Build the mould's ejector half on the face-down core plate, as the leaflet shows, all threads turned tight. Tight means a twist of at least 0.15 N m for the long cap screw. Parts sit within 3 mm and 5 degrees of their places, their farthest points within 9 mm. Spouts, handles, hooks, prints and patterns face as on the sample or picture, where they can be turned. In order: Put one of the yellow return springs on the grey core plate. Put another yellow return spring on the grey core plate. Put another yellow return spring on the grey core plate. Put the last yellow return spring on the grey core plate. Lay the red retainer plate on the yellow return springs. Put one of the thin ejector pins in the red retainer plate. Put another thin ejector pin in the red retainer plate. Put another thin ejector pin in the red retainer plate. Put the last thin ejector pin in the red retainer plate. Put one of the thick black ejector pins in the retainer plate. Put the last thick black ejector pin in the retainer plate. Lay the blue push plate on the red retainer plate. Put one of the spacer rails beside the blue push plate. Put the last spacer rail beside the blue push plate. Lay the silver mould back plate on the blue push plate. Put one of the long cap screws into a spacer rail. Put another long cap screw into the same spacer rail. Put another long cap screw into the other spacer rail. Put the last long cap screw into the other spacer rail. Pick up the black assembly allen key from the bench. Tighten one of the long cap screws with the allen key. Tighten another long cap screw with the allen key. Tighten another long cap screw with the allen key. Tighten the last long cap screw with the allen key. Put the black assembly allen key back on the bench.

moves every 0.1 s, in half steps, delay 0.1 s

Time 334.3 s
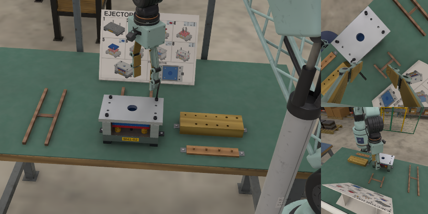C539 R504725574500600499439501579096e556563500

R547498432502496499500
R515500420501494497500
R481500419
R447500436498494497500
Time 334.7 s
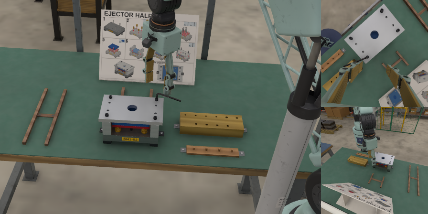C539 R511724561499600501436498577096e559555491

R424500463496494498500
R417502496496494498500
R424502532497494499500
R447502560
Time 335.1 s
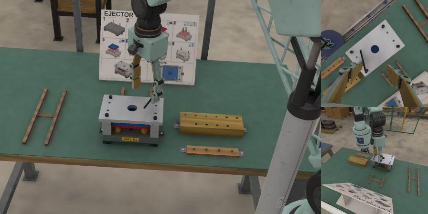C539 R497724556501600500433500575096e549559490

R475502578499496503500
R513502575500494504500
R548502565502494503500
R571500536502494503500
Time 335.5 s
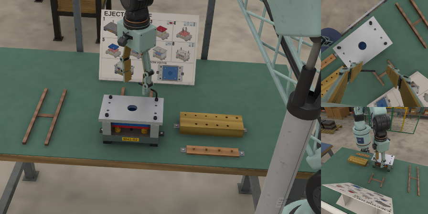C539 R494725570501600499430502572096e550566499

R580498503
R571498467503496501500
R554500437502494499500
R523500423501494497500
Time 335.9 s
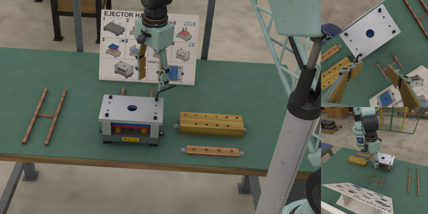C539 R507725571499600499429500570096e557561498

R494500425501494497500
R470500439498494497500
R458500455496494498500
R456500472497496499500
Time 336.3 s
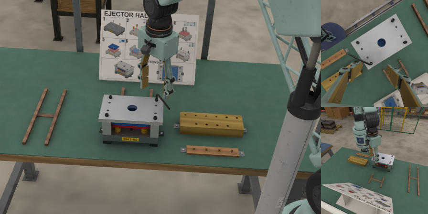C539 R508725556499600501425499567096e557555490

R459500484497496499500
R462500494498496501500
R463500500498496501500
R469500502499496503500
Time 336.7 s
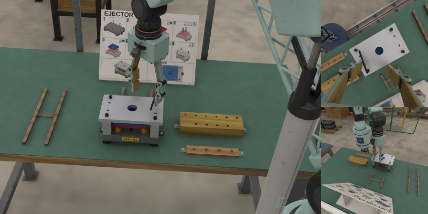C539 R500725552501600500422501563098e551556488

R472500504499498503500
R478502506499500503500
hold
hold
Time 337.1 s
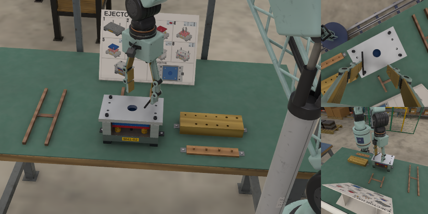C539 R497725552502600499420502560099e550558489

hold
R506500503502496503460
R526502501502488503460
R547502498502480503460
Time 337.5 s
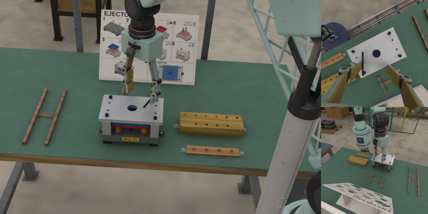C539 R498725552501600499418501557095e551557488

R560504496501476502460
R553502495500480500460
R535500496500486500460
R515500498500492500460
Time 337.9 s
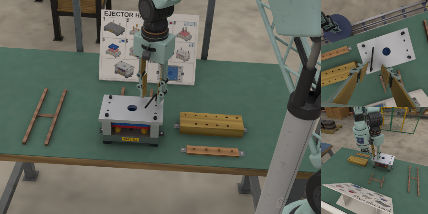C539 R508725551499600500411500545040e557553488

R506500499499498498467
hold
hold
R500488500
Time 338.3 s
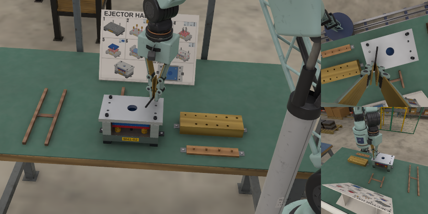C539 R509725551500600500410500543005e557553488

R501474502
R507468505503500501500
R516476512503502501500
R533496522504504502500
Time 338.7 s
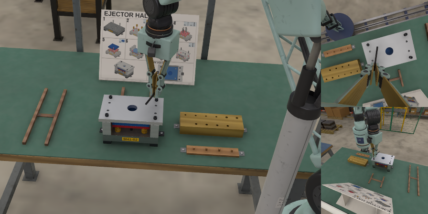C539 R510721551500600500410500543005e559551486

R549516534504506502500
R567534545506508503500
R576540553508508502500
R583542557509508504500
